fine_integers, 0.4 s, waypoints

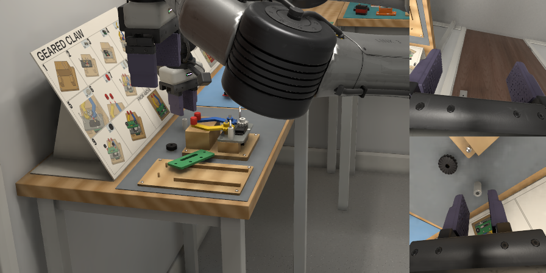R 640 -230 55, 0 0 -100, 50 86 0, 30. L 499 292 315, 0 0 -100, 0 100 0, 94. Camera 148 1203 605, 27 -88 -38, -96 -28 -4
64039,-22970,5540,8171,30314,-21,2983,49924,29190,31480,-8,31413,-9,9400

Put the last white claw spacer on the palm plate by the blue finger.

63782,-22761,3118,7975,30354,98,2683,49903,29156,31468,-10,31415,-8,9400
